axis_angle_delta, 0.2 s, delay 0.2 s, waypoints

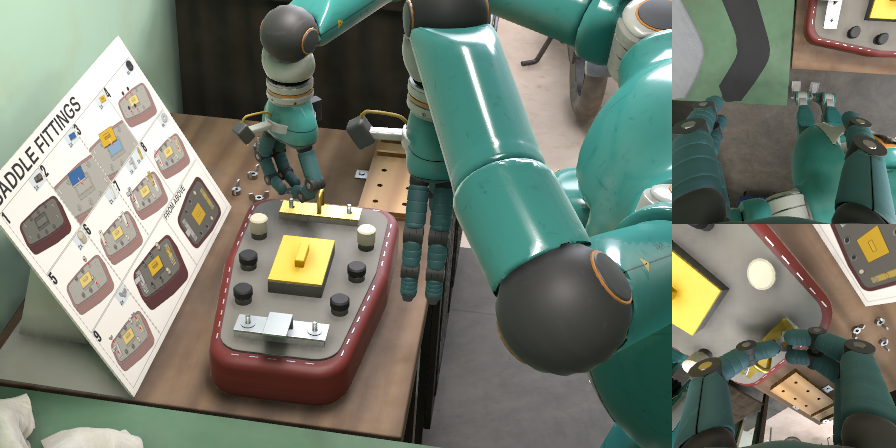R 517 -105 99, 0 0 -100, 73 -68 0, 5, tips 0 -14 129, 12 8 130, -12 8 130. L 301 250 291, 0 0 -100, 0 -100 0, 126, tips 0 75 145, 12 -74 147, -12 -74 147. Base. Camera 239 1149 912, 14 -82 -56, -98 -18 1

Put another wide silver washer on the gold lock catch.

right position: 0.0 0.0 -1.6; gripper: 0.0; thumb: 0.0 0.3 -0.1; index: 0.0 -0.2 -0.1; middle: 0.0 -0.2 -0.1
left position: 0.0 0.0 0.0; rotation: 0.71 0.69 0.15 0.1
base: 0.0 0.0 0.0
